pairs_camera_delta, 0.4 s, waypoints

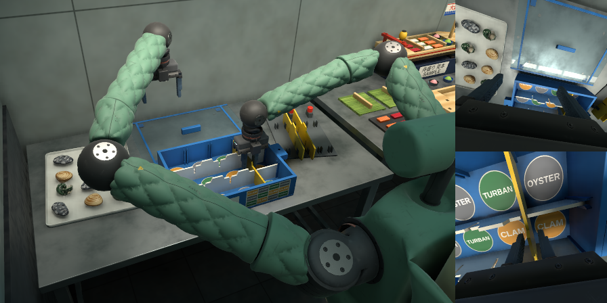R 75 45 1374, -3 79 61, 91 -22 34, 28. L -223 -188 1334, -4 79 61, 91 -22 34, 110. Base. Camera 929, 4 -79 -61

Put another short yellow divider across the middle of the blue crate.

R: position x=+14 y=-76 z=-46 rotation rx=-0.2 ry=+0.4 rz=+0.4 | L: position x=+0 y=+0 z=-1 rotation rx=+0.1 ry=+0.0 rz=+0.1 | base forward=+0 left=+0 turn_left=+0.0
